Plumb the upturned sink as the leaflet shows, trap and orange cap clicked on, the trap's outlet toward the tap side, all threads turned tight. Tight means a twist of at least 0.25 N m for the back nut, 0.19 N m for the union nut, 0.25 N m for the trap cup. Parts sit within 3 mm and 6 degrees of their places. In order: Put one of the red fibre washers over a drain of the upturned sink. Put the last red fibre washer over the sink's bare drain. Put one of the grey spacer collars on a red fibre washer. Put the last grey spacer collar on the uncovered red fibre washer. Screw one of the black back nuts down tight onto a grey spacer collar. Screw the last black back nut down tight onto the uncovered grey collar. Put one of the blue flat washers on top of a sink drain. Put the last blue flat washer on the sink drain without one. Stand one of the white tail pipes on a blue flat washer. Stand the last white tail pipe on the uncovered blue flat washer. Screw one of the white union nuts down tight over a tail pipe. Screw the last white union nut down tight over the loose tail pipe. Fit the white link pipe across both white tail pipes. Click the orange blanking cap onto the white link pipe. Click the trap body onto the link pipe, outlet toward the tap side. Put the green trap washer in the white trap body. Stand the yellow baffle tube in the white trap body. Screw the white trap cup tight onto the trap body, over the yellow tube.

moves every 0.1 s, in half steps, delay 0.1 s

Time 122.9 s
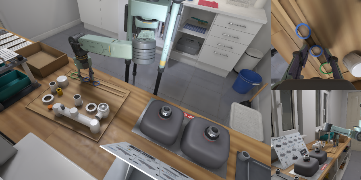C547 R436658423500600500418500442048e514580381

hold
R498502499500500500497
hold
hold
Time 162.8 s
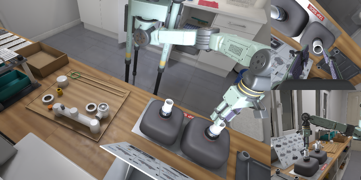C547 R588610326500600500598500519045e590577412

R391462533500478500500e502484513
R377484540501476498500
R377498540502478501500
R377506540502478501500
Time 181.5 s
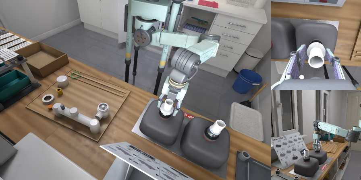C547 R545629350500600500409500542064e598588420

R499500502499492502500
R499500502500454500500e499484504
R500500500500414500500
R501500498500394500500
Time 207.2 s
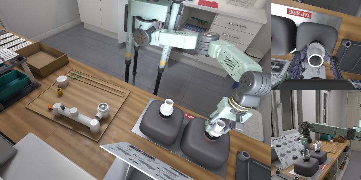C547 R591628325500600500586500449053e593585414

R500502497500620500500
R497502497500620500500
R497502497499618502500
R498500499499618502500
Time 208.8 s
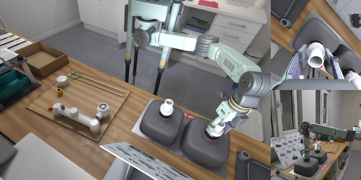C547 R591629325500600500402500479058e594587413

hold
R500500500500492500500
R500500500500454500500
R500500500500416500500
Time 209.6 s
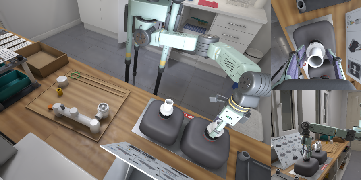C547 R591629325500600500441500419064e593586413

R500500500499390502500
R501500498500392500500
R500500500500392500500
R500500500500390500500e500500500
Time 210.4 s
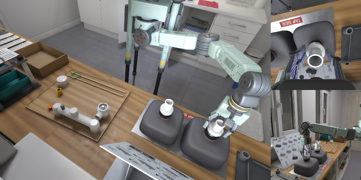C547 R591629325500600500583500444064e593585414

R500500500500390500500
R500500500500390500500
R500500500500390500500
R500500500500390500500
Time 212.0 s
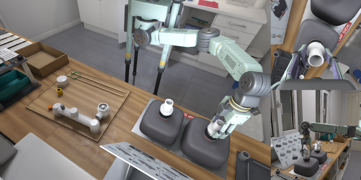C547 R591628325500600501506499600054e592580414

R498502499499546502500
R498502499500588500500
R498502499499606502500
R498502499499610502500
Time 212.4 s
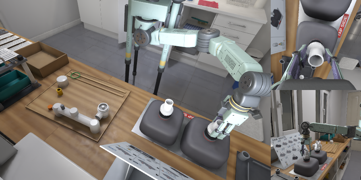C547 R591629325500600501538499593053e592581414

R498502499499612502500
R498502499499610502500
R498502499499610502500
R498502499499610502500
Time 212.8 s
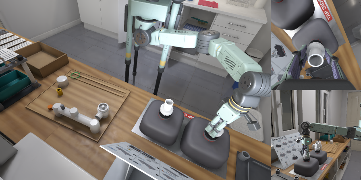C547 R591629325500600500596500527053e593583414

R498502499500612500500
R498502499500608500500
R500502500499610502500
R500502500500608500500
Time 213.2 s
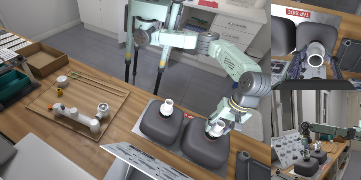C547 R591629325500600500590500457053e593584414

R500502500500610500500
R500502500502610501500
R500502500500612500500
R500502500500608500500
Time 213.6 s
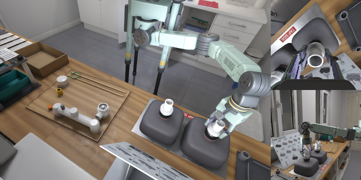C547 R591629325500600500522500402053e594585414

R500502500500608500500
R500502500500612500500
R500502500501610498500
R501502498500610500500
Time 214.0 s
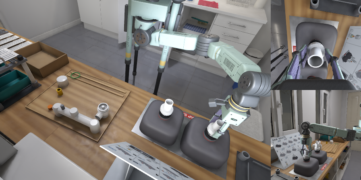C547 R591629325500600500444500417053e594586414

R501502498500608500500
R501502498500602500500
R501502498500568500500
hold
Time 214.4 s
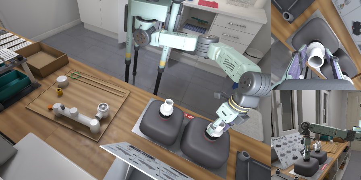C547 R591629325499600500405499470053e594587413

hold
hold
R500502497498500499510
hold
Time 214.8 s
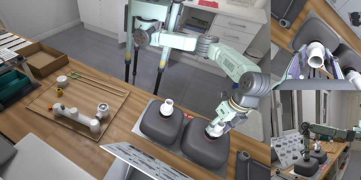C547 R591629325499600500402499481053e594587413

hold
hold
R502498501500474500500
R502498501500432500500
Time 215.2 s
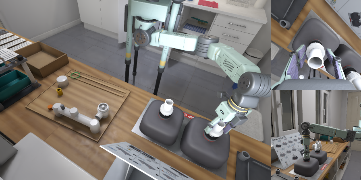C547 R591629325500600500402500480064e594587414

R500500500500402500500
R498500499500390500500e498502496
R498500499502388501500
R500500500502390501500
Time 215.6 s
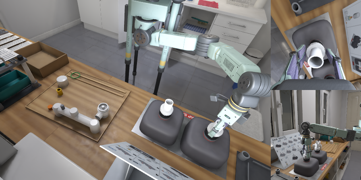C547 R591629325500600500431500428064e594587413

R502500501500390500500
R500500500498390499500
R500500500500388500500
R500500500500390500500
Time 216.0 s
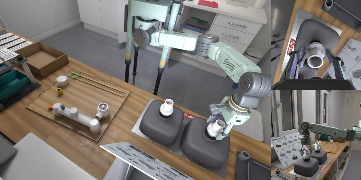C547 R591629325500600500505500400064e593586413

R500500500500392500500
R500500500500390500500
R500500500500392500500
R500500500500392500500
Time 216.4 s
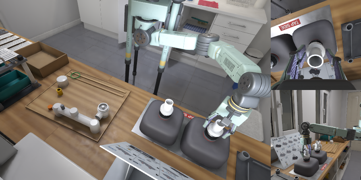C547 R591629325500600500582500443064e593585414

R500500500500390500500
R502500501500388500500
R500500500500390500500
R500500500500390500500
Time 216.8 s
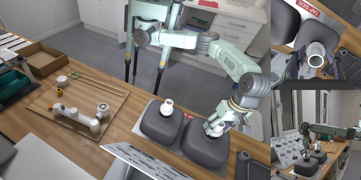C547 R591629325500600500600500510064e593584414

R500500500500388500500
R500500500500388500500
R500500500500392500500e500498500
R500500500500392500500
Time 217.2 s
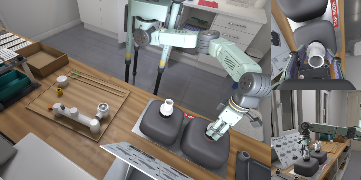C547 R591629325500600500553500585064e593582414

R500500500500414500480
R500500500500458500500
hold
hold
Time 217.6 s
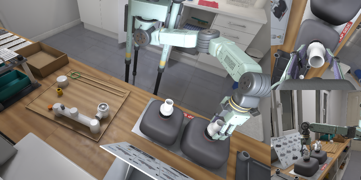C547 R591629325500600500506500600054e593581414

hold
hold
hold
hold
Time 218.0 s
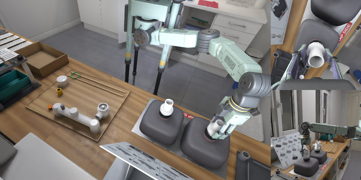C547 R591629325500600500506500600053e593581414

R498500499500526500500
R498500499500568500500
R498500499500600500500
R500500500500608500500
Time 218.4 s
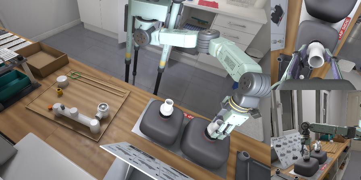C547 R591629325500600500529500596053e593582414

R500500500500610500500
R500500500500608500500
R500500500500610500500
R500500500500610500500
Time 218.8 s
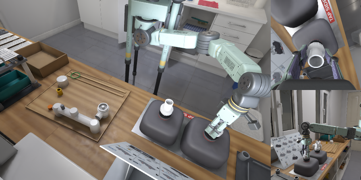C547 R591629325500600500589500546053e593583414

R500500500499612502500
R500500500500608500500
R500500500500610500500
R500500500500612500500
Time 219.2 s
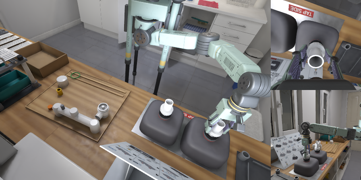C547 R591629325500600500595500468053e593584414

R500500500500612500500
R498500499500608500500
R498500499500608500500
R500500497500610500500
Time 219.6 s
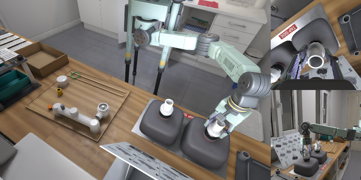C547 R591629325500600500532500405053e594586414

R501500498500610500500
R501500498500610500500
R498500499500610500500
R498500499500610500500
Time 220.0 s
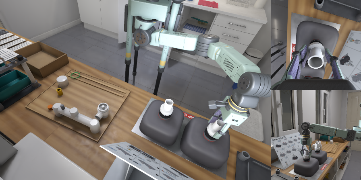C547 R591630325500600500454500411053e594587414

R498500499500610500500
R498500499500610500500
R498500499500588500500
R498500499500544500500
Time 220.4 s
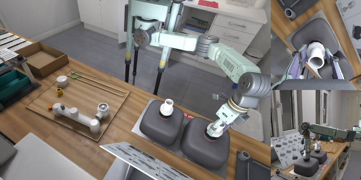C547 R591630325500600500407500463053e594588414

hold
hold
R498500499500500500511
hold
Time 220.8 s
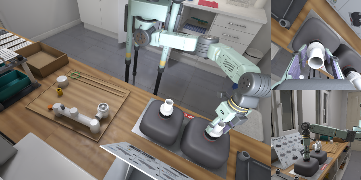C547 R591630325500600500402500481053e594588414

hold
hold
R503500500500490500500
R503500500500454500500
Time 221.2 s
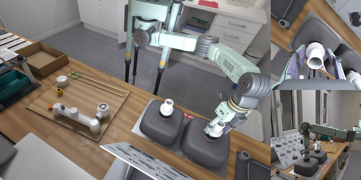C547 R591630325500600500402500482064e594588413

R500500500500414500500
R500500500500394500500
R500500500500388500500
R500500500500392500500
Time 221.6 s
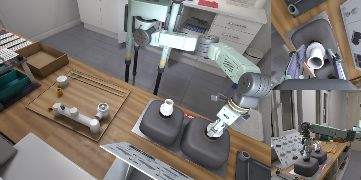C547 R591630325500600500425500434064e594587414

R500500500500388500500e500502497
R500500500500388500500
R500502500500388500500
R500500500500388500500
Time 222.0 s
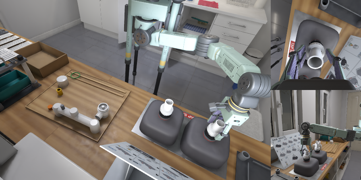C547 R591630325500600500495500400064e594587414

R500500500500390500500
R500500500500388500500
R500500500500390500500
R500498500500388500500
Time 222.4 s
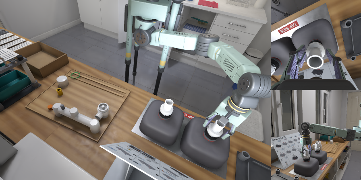C547 R591630325500600500570500428064e593586414

R500498500499392502500
R500500500500392500500
R502502501500390500500
R499500502500390500500
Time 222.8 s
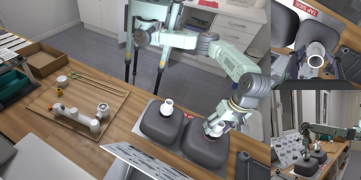C547 R591630325500600500600500502064e593584414

R499500502500388500500
R500500500500390500500
R500500500500390500500
R500498500500390500500
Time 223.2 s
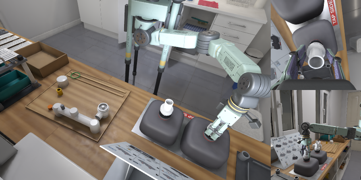C547 R591630325500600500560500580064e593582414

R500500500500390500500
R500502500500390500500
R500500500500396500480
R500498500500434500500e500502500
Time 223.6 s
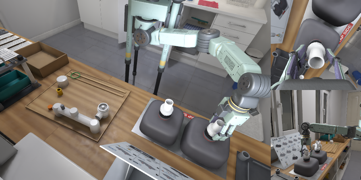C547 R591630325500600500493500600064e593581415

R500500500500476500500
hold
hold
hold
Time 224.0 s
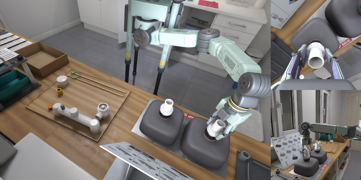C547 R591630325500600500464500593054e593581415

hold
hold
R501502498500508500500
R501502498500544500500
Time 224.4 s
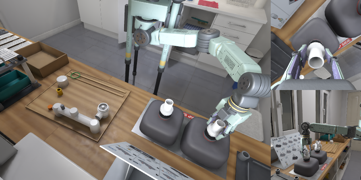C547 R591630325500600500464500593054e593581415

R501502498500584500500
R501502498500606500500
R501502498500610500500
R501502498500610500500
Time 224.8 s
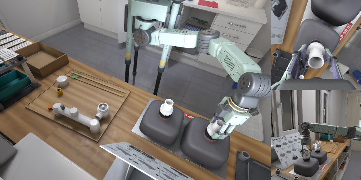C547 R591630325500600500515500599054e593582414

R500502497500612500500
R500502497500614500500
R500502497500612500500
R500502497500614500500
